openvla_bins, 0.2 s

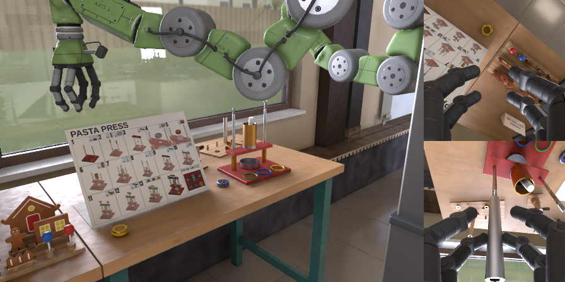R 227 -238 1312, -23 84 49, -66 23 -71, 39, tips 18 -28 147, 18 27 147, -18 15 144, -18 -15 144. L -324 -90 820, 2 96 28, -30 27 -92, 34, tips 19 25 146, 18 -25 146, -18 -25 146, -18 25 147. Base. Camera 509, -2 -96 -28

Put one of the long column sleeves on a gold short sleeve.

129 134 130 128 128 128 79 128 128 128 128 128 128 128 128 128 128 128 128 128 128 128 128 128 128 68 128 128 128 128 128 128 128 128 128 128 128 128 128 128 128
